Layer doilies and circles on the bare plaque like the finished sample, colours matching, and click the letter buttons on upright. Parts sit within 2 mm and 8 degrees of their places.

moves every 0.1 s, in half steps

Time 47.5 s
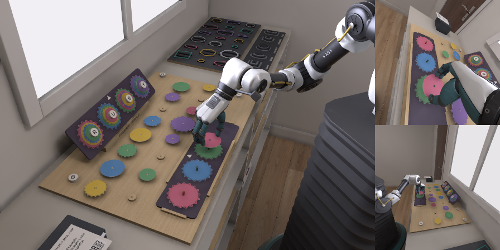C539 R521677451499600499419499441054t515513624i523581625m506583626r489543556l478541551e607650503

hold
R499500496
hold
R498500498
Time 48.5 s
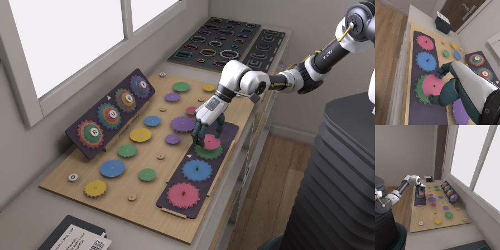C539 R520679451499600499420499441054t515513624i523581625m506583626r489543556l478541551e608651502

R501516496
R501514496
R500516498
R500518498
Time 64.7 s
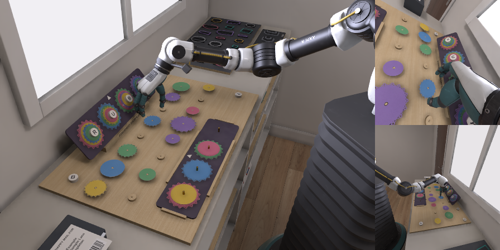C539 R472676489499600500420499440069t515505624i523588626m506588625r490540566l478539559e569632498

hold
hold
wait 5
R503504496
R503512496
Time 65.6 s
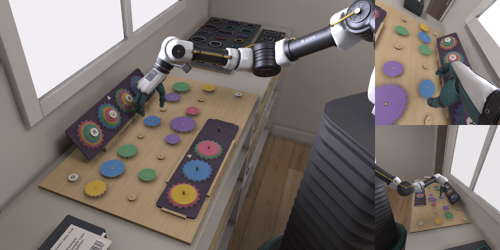C539 R471676489499600499420499440069t515504624i523588626m506589625r490540566l478539559e569632498

R505518497
R504516499
R504510499
hold
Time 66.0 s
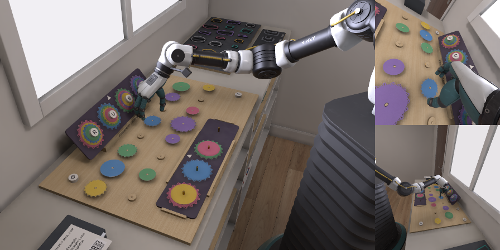C539 R472680488499600499420499440069t515504624i523588626m506589625r490540566l478539559e569633497

hold
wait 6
R502510500500502500500
R502524500
R502532500
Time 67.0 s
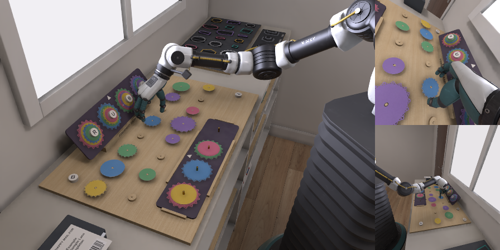C539 R472681489500600499420499440069t515504624i523588626m506589625r490540566l478539559e569634496

R502526498
R502516498
R502506498
hold
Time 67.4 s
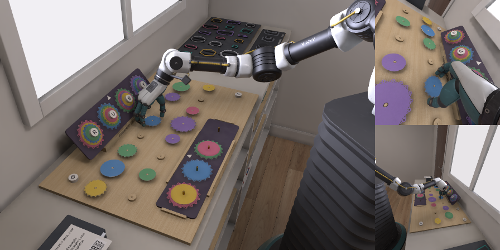C539 R471687489500600499420499441069t515504624i523588626m506589625r490540566l478539559e569635494

hold
hold
Rt500512500i500490500m500488500
hold
Rt500511500i500490500m500488500
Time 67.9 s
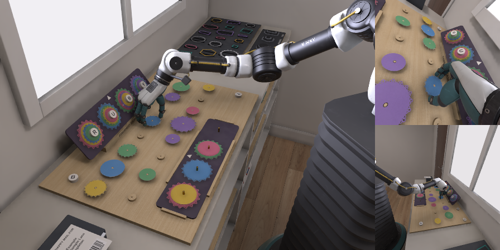C539 R471687489499600499420499441054t514512625i523581626m506580625r490540566l478539559e569635494

Rt501500500i500501500m500501500
Rt501505499i500497499m500497499r500501499l501501499
Rt501509499i500495499m500495499r500500497l501500497
Rt501507499i500495499l501500497
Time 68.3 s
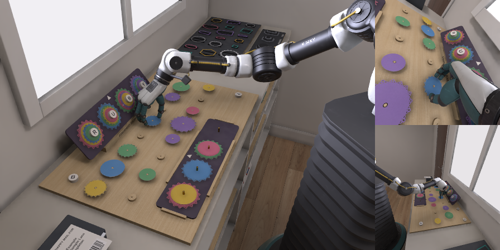C539 R471687489499600499420499441046t515517624i524577625m506578625r490540565l479539558e569635494

Rt501507500i500497500r500500497
Rt501508499i500498500m500494499r500500497l500500498
R504496499l500500498
R504494499r500500497l500501498
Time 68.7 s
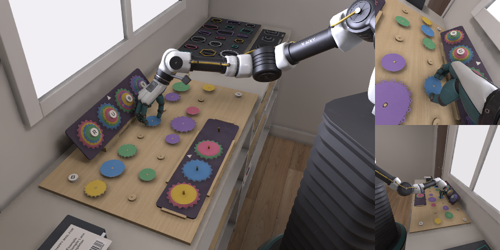C539 R471686489499600499420499441044t515517624i524575625m506578626r491540561l479539555e569635494

R504490499
R505480497r500500497l500501498
R505468497
R508458483500498502500
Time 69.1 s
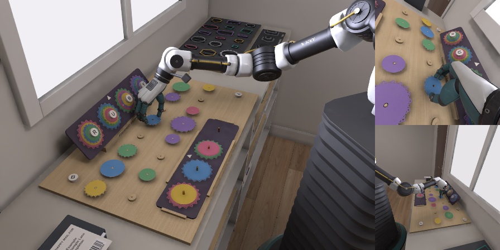C539 R471684489499600499419499441044t515518624i524576625m506578626r491540558l479540553e569634495

R516448458500494502500r499501499l500501499
R527448423500490500500
R535454394500484500500
R542468377500482500500r500501499l500501499
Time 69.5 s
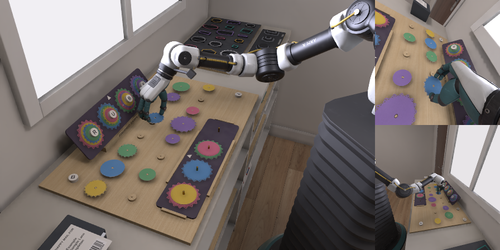C539 R476675476499600499423499436044t515518624i524576625m506578626r490541557l478541552e572637495

R543476371500482500500
R545484371500482500500
R542490373500480500500r500502499
R542494373500480500500
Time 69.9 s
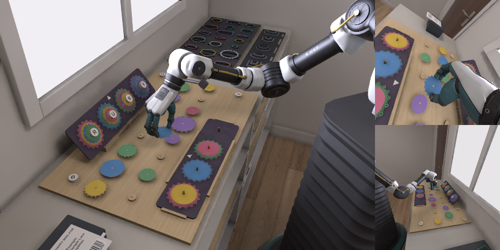C539 R483673452498600500432499427044t515518624i524576625m506578626r490542556l478542551e575645484

R543496371500480500500
R545500371500482500500
R542504373500482500500
R542508373498482500500
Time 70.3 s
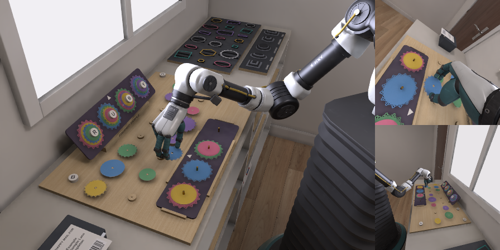C539 R490673430498600500440499420044t515518624i524576625m506578626r490543556l478542551e577652463

R542512373500480500500
R540516387500482500500
R531514408500486500500
R521510440500492500500
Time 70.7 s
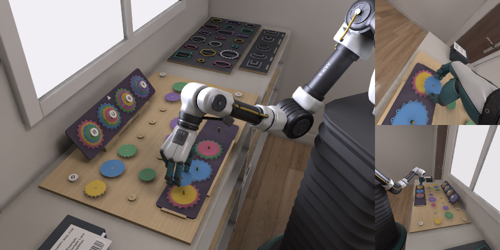C539 R498676406499600499451499413044t515518624i524576625m506578626r490543556l478542551e582653443

R510504471
hold
hold
hold
